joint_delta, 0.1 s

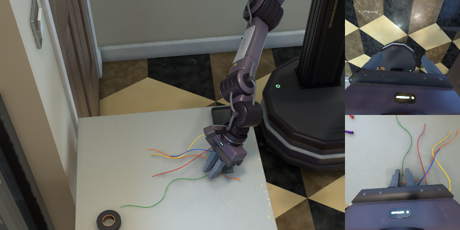R joints 63 37 -27 28 -40 -62 91, 671 -600 775, 21 -45 -87, -90 -43 0, 15. L joints 6 -6 -40 106 -1 -115 42, 373 -40 729, 0 0 -100, 0 -100 0, 110. Torso joints 598. Camera 1499 -744 2027, -64 4 -77, 9 100 -3

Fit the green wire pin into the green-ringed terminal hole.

R499500500498501501499500
